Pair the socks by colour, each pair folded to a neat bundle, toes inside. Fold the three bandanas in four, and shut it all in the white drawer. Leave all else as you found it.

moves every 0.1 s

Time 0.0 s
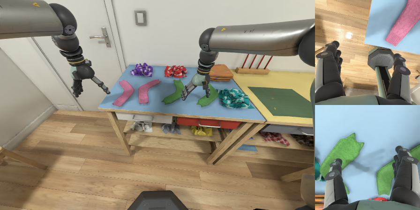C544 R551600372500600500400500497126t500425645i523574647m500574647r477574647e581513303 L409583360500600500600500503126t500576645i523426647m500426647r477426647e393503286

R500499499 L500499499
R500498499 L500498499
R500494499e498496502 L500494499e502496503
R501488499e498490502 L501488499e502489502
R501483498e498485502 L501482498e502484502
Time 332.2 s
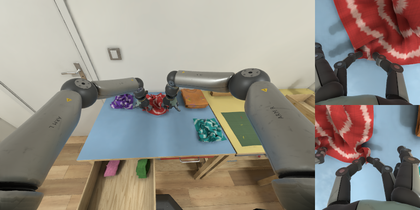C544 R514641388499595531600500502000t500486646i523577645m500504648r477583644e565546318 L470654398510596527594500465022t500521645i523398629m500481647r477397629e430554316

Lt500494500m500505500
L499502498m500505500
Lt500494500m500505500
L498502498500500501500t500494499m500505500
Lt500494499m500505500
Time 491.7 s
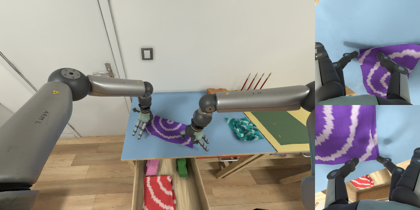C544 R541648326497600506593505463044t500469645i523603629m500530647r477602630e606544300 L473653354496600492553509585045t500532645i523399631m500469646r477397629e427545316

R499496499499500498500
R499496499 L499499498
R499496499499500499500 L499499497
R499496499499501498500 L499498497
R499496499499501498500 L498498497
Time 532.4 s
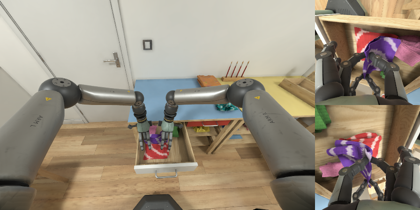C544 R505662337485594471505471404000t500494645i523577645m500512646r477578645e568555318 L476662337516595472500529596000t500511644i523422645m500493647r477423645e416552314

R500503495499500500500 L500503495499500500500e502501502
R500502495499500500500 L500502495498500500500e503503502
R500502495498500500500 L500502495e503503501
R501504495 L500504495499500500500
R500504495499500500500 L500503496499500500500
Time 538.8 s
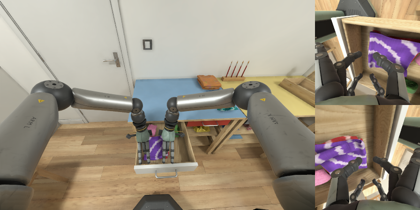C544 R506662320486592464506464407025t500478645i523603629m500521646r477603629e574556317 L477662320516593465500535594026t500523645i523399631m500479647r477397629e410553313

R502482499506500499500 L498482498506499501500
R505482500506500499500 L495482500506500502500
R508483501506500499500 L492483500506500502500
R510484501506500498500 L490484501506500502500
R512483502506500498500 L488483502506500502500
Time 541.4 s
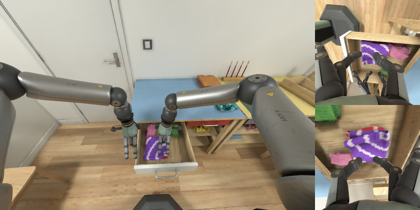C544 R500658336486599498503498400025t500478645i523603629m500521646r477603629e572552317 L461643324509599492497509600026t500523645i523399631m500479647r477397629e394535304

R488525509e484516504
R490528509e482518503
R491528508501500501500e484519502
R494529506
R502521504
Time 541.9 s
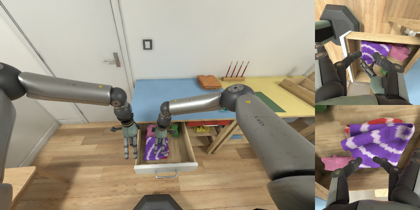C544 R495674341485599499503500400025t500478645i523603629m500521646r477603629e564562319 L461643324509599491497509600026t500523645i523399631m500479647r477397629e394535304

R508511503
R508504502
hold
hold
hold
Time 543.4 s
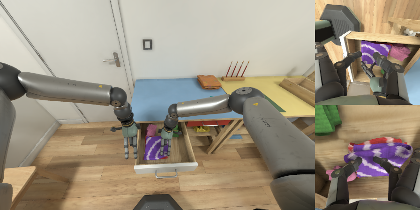C544 R506677341484599500503500400025t500478645i523603629m500521646r477603629e573562317 L461643324509599491497509600026t500523645i523399631m500479647r477397629e394535304

R511498499
R511498499
R511498498
R510498498
R508498498
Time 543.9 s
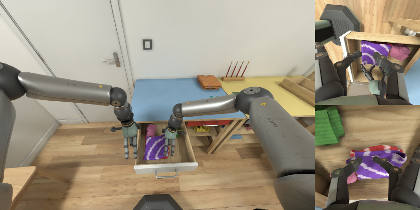C544 R511677341484599500503500400025t500478645i523603629m500521646r477603629e578561316 L461643324509599491497509600026t500523645i523399631m500479647r477397629e394535304

R506499499
R503499499
hold
hold
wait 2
R500496500
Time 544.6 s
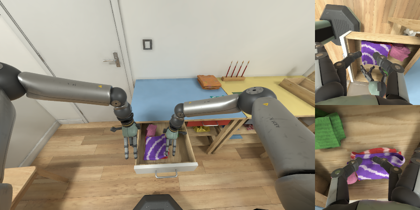C544 R513676341485599500503500400025t500478645i523603629m500521646r477603629e579561315 L461643324509599491497509600026t500523645i523399631m500479647r477397629e394535304

R499492500
R497489501500500501500
R495488502
R493491503
R491496502
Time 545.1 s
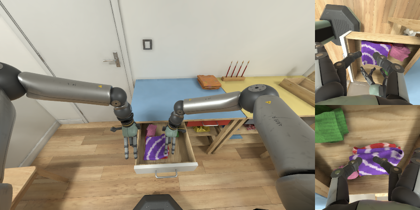C544 R511672342484599500503500400025t500478645i523603629m500521646r477603629e579559315 L460643324509599491497509600026t500523645i523399631m500479647r477397629e394535304

R489498502e487499504
R487499501e484499505
R488499501
R491499500
R495499499
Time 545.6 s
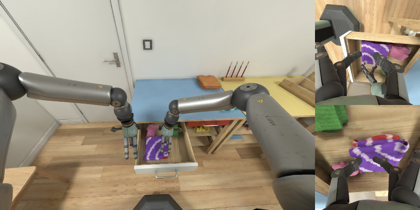C544 R505672343484599500503500400025t500478645i523603629m500521646r477603629e573559317 L461643324509599491497509600026t500523645i523399631m500479647r477397629e394536304

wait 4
R501499500
hold
hold
hold
R501501499
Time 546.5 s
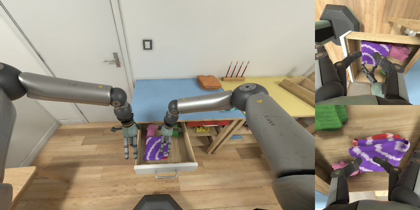C544 R504672343484599500503500400025t500478645i523603629m500521646r477603629e573559317 L461643324509599491497509600026t500523645i523399631m500479647r477397629e394536304

R501504499
R500506499
R500507499500499499500
R501508499
R501508499
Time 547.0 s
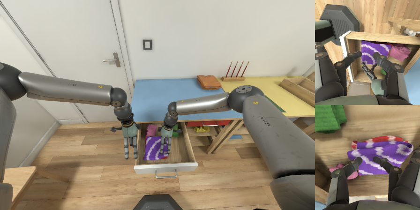C544 R505676343485599499504500400025t500478645i523603629m500521646r477603629e571561317 L461643324509599491497509600026t500523645i523399631m500479647r477397629e394536304

R502507499
R504507499
R506506499
R507505499
R508503499
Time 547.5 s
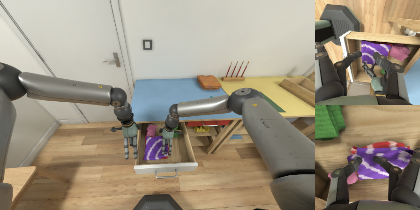C544 R507680343485599499504500400025t500478645i523603629m500521646r477603629e572563317 L461643324509599491497509600026t500523645i523399631m500479647r477397629e394536304

R508501499
R508499499
R508499499
R508499499
R506499499
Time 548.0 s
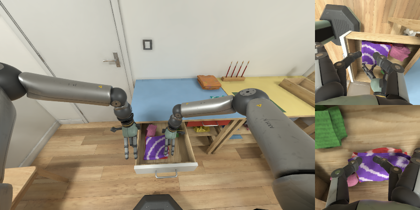C544 R512680343485599499504500400025t500478645i523603629m500521646r477603629e576563316 L461643324509599491497509600026t500523645i523399631m500479647r477397629e394536304

R503499499
hold
hold
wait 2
R501491499
R501481498
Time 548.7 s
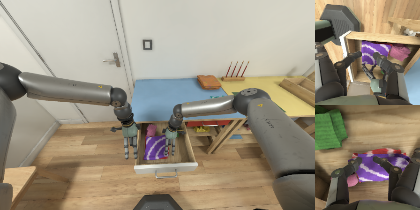C544 R512679343485599499504500400025t500478645i523603629m500521646r477603629e577562316 L461643324509599491497509600026t500523645i523399631m500479647r477397629e394536304

R503470498
R504464497
R505462495500498499500e508473498
R506462494500496498500
R506463492500495498500
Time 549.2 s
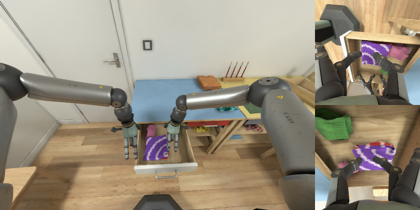C544 R514661341486599500507501400025t500478645i523603629m500521646r477603629e582550314 L461644324509599492497509600026t500523645i523399631m500479647r477397629e394536304

R507463489500495498500
R508463488500495498500
R508462486500495498500
R509464484500496498500
R510466483501496498500e510476488
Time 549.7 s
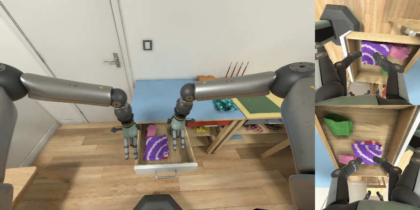C544 R519641335489599499516501401026t500478645i523603629m500521646r477603629e589538310 L461644324509599491497509600026t500523645i523399631m500479647r477397629e394536304

R509472485500496498500
R507480488500497498500
R503489494
hold
R500500499
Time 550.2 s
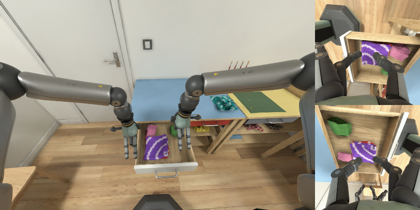C544 R521630330491600500520502402026t500478645i523603629m500521646r477603629e592529306 L460643324509599491497509600026t500523645i523399631m500479647r477397629e394535304

hold
hold
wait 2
R499500498
hold
hold
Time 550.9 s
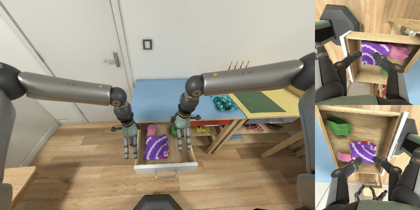C544 R521630330492600499520501402026t500478645i523603629m500521646r477603629e591529306 L460643324509599491497509600026t500523645i523399631m500479647r477397629e394535304

hold
R501498499500496500500t500496500m500504501 L500497499501503501500t500504500m500497500
R502497499501493499500t500493500m500507500 L499495499501508501500t500507500m500493500
R503497499502489498500t500492500m500507500 L499494500502513501500t500508500m500493500
R503497498502486498500m500505500 L498493500503516502500t500505500e507489501
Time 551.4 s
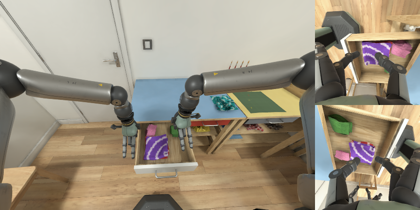C544 R522630329493600500533502406038t500472645i523603629m500527647r477603629e591528306 L460641324506600493512506599038t500529645i523399631m500473647r477397629e395533304

R504496498503485498500 L498491499503517502500t500503500e507487500
R504496498503485498500 L498491499503517502500e507489500
R504496498502484498500 L498491499503517502500
R504496498502485498500 L498491500503517502500
R504496498503485497500 L498492500503518502500
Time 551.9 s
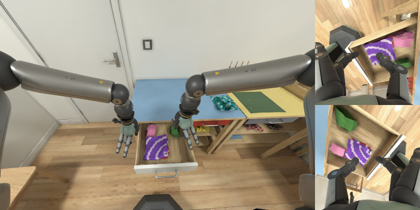C544 R524628329497600503559505419042t500469645i523603629m500529647r477603629e591526305 L459636325501600497544502590042t500531645i523399631m500471647r477397629e398527304

R504496498503485497500 L498491500503517502500
R504496498502485498500 L497491500503517502500
R504496498502485498500 L497492500503517501500
R504496498503485498500 L498492499503517501500
R504497498503485498500e499493497 L498491499503517502500e504489497
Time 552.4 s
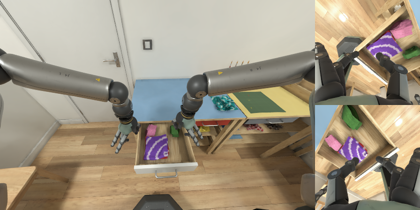C544 R527626329499600508580505440042t500469645i523603629m500529647r477603629e591523304 L458632325498600503571499571042t500531645i523399631m500471647r477397629e399523302

R504497497502485498500 L498491499503518502500e504488496
R504496497502484497500 L498491499503518502500
R504496498503484497500 L498491500504517502500
R504496498503485498500 L498492500504517502500
R504496498502485498500 L497492500503517502500
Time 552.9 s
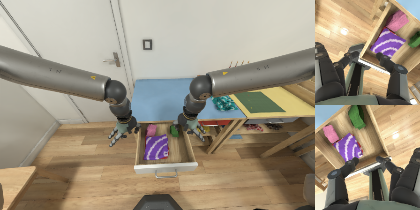C544 R529625328501599513594504467042t500469645i523603629m500529647r477603629e592520302 L457627326496599511590499543042t500531645i523399631m500471647r477397629e399517299

R504496498502485498500 L497491499503517502500
R504496498503485498500 L498491500503517501500
R504497498503486498500 L498492499503517501500
R503497498502488498500 L498493499502514502500
R502497498501491498500 L499495500501509501500e500494497
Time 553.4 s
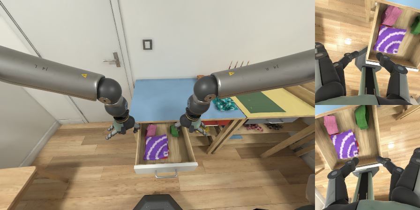C544 R531623328501599517600501492042t500469645i523603629m500529647r477603629e594518300 L455623326497599517599500515042t500531645i523399631m500471647r477397629e397514296

L500497499501505500500
hold
R500500499
hold
hold
B501497500
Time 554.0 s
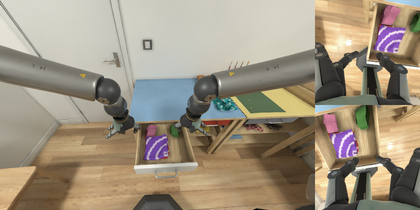C544 R531623328501599517600500494042t500469645i523603629m500529647r477603629e594518300 L455623326498598517599500512042t500531645i523399631m500471647r477397629e397513296

B504491500
B507485500
B510478500
B513472500
L502499500 B515467500
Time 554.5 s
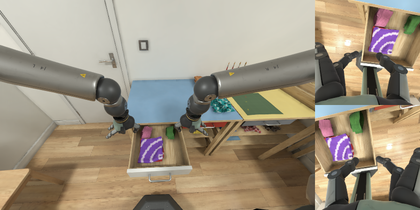C544 R532623328501599517600500494042t500469645i523603629m500529647r477603629e593518299 L456623326498598517599500512042t500531645i523399631m500471647r477397629e395513295

B517462500
B520456501
B522452501
B523448500
B525444500
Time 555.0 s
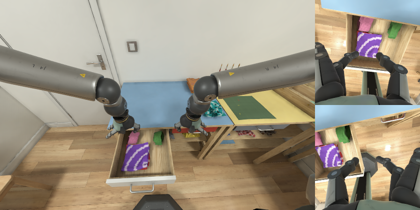C544 R531623328501599517600500494042t500469645i523603629m500529647r477603629e591518298 L455623326498598517599500512042t500531645i523399631m500471647r477397629e394513294

B527441500
B528438500
B529436500
B530435500
B530435501
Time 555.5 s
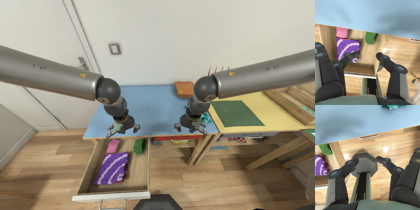C544 R531623328501599517600500494042t500469645i523603629m500529647r477603629e590518298 L455623326498598517599500512042t500531645i523399631m500471647r477397629e393513294

B529437501
B529436500
B528438500
B527439500
B526442500
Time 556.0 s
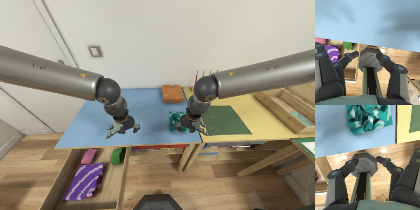C544 R531623327501599517600500494042t500469645i523603629m500529647r477603629e591518298 L455623326498598517599500512042t500531645i523399631m500471647r477397629e393513294

B525446500
B523448501
L498500499500500500500 B522451501
B520456500
B517462500
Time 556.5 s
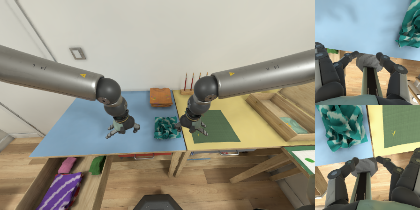C544 R531623327501599517600500494042t500469645i523603629m500529647r477603629e591518298 L455623326497598517599501512042t500531645i523399631m500471647r477397629e394512294

L498499498 B515467500
B513472500
B510478500
B507484500
B504490500
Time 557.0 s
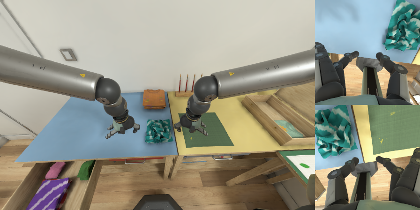C544 R531623327501599517600500494042t500469645i523603629m500529647r477603629e593518299 L455623326497598517599500512042t500531645i523399631m500471647r477397629e395512295

hold
hold
hold
hold
hold
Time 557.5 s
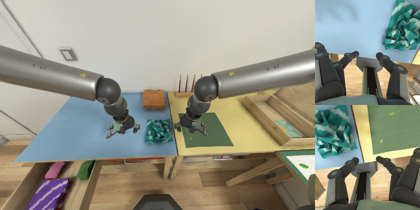C544 R531623328501599517600500494042t500469645i523603629m500529647r477603629e594518300 L455623326498598517599500512042t500531645i523399631m500471647r477397629e397513296

hold
hold
hold
R499499500 L500500500
R499501505 L504502505
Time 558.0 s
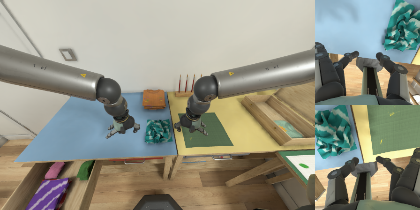C544 R531623328501599517600500494042t500469645i523603629m500529647r477603629e594518300 L456623327498598517599500512042t500531645i523399631m500471647r477397629e397513296

R498503511500499500500 L508504512500501500500
R496505519501498500500 L513506520501502500500
R494506525501497500500 L517509526501502500500
R494506527501497500500 L518510527501502500500
R494506527501498500500 L518510527501502500500
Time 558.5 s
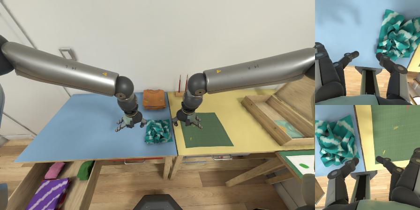C544 R529627341500598518600500499042t500469645i523603629m500529647r477603629e590521303 L464628340498598518600501509042t500531645i523399631m500471647r477397629e405517302

R494507526501498500500 L518509528501502499500
R494506526502497500500 L517509527501502499500
R494506526502497500500e487505508 L518509527501502500500e525510511
R495506527501497500500e486505508 L518509528502502500500e527510511
R494506527501498501500e486508509 L518509528502502500500
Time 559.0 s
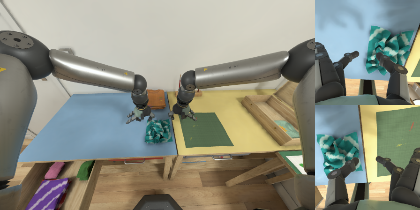C544 R526631356499598519600500504042t500469645i523603629m500529647r477603629e583524308 L473634356499598520600500505042t500531645i523399631m500471647r477397629e418522308

R494506526502498501500 L517510527501502500500
R495505520502498500500 L514508522
R497503514 L509504514501501499500
R498501506500499500500 L505501506
hold
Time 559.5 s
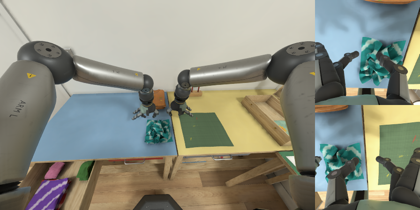C544 R524633364499598520600500506042t500469645i523603629m500529647r477603629e578527311 L479637364500598520600500503042t500531645i523399631m500471647r477397629e427527311

R500499499501500500500
hold
R500499499
L500500500t500498500i500498498m500501500
L502502502500502500500t500496499i500499499m500506498r500501501
